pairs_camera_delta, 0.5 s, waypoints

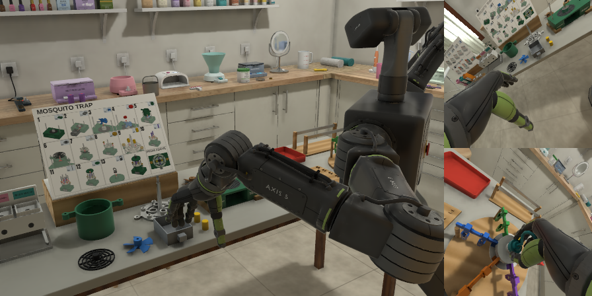R 600 -56 1687, 3 94 33, -40 -29 87, 27, tips 16 26 124, 22 69 126, 4 68 125, -13 63 121, -28 65 110. L -39 165 823, 3 94 33, 64 24 -73, 96, tips 15 12 123, 21 -106 124, 4 -106 125, -13 -107 122, -28 -104 102. Base. Camera 646, -2 -94 -33

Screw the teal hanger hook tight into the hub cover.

R: position x=-2 y=-1 z=+0 rotation rx=+0.8 ry=+19.6 rz=+6.9 grip=-14 thumb thumb_x=+0 thumb_y=+3 thumb_z=+0 index index_x=+0 index_y=-2 index_z=+0 middle middle_x=-1 middle_y=-1 middle_z=+0 ring ring_x=+0 ring_y=+0 ring_z=+0 | L: position x=+0 y=+0 z=+0 rotation rx=+0.0 ry=+0.0 rz=-0.1 | base forward=+0 left=+0 turn_left=+0.0
